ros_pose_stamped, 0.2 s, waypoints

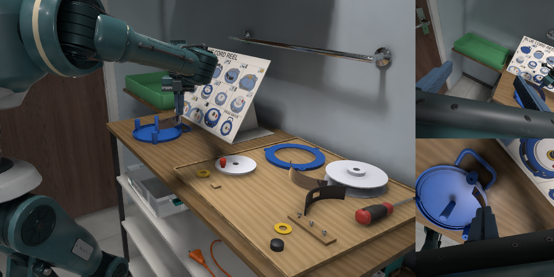R 536 -228 87, -5 -2 -100, 25 -97 1, 2. L 451 265 417, 87 -32 -38, -34 -94 -1, 110. Base. Camera -541 -697 459, 88 30 -38, 32 -95 0
right_pose: {position: {x: 0.5364, y: -0.2280, z: 0.0874}, orientation: {x: 0.992, y: 0.126, z: -0.029, w: 0.006}}
right_gripper: {position: 0.0023}
left_pose: {position: {x: 0.4505, y: 0.2650, z: 0.4174}, orientation: {x: 0.816, y: -0.149, z: 0.551, w: 0.093}}
left_gripper: {position: 0.1100}
base: {forward: 0.0000, left: 0.0000, turn_left: 0.000}

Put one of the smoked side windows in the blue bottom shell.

right_pose: {position: {x: 0.5347, y: -0.2269, z: 0.0719}, orientation: {x: 0.992, y: 0.122, z: -0.025, w: 0.006}}
right_gripper: {position: 0.0000}
left_pose: {position: {x: 0.4505, y: 0.2649, z: 0.4174}, orientation: {x: 0.816, y: -0.149, z: 0.551, w: 0.093}}
